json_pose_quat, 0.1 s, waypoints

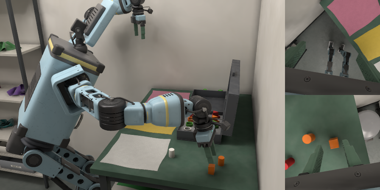R 489 -670 76, 20 -16 -97, -67 -74 -1, 43. L 518 193 393, 1 0 -100, 0 -100 0, 110. Base. Camera -47 -1478 718, 30 88 -37, 94 -34 -5
{"right": {"position": [0.489, -0.670, 0.076], "rotation": [0.040, 0.925, -0.357, 0.123], "gripper": 0.043}, "left": {"position": [0.518, 0.193, 0.393], "rotation": [0.001, -1.000, -0.001, -0.003], "gripper": 0.110}, "base": [0.000, 0.000, 0.000]}

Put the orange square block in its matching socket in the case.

{"right": {"position": [0.489, -0.670, 0.069]}, "left": {"position": [0.517, 0.193, 0.392], "rotation": [0.000, -1.000, 0.000, -0.001]}, "base": [0.000, -0.001, 0.000]}
